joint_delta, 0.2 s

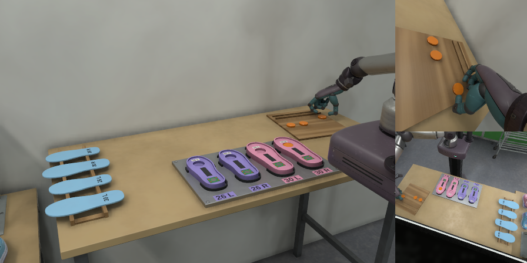R joints 60 89 68 55 -42 51 -65, 643 -264 18, 0 -1 -100, 76 65 -1, 24, tips 16 20 107, 16 74 108, 7 43 74, -10 40 66, -22 39 59. Torso joints 751. Base. Camera -457 739 555, 85 -35 -40, -38 -92 -1

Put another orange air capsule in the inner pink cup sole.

R501499499505500497502501t500500500i500500500m500501499l500500500 B500500500
